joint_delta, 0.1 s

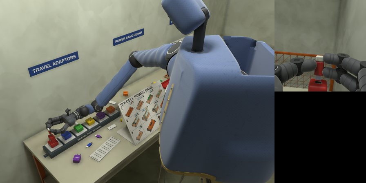R joints 50 57 -95 89 32 26 158, 837 -246 172, 60 80 2, 80 -60 1, 11, tips 0 -19 159, 15 14 160, -15 15 160. Torso joints 916. Base. Camera 205 795 1134, 7 -84 -54, -100 -8 -1

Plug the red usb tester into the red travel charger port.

R496497501493502508500489t500514490i500492496m500489494 B500500500
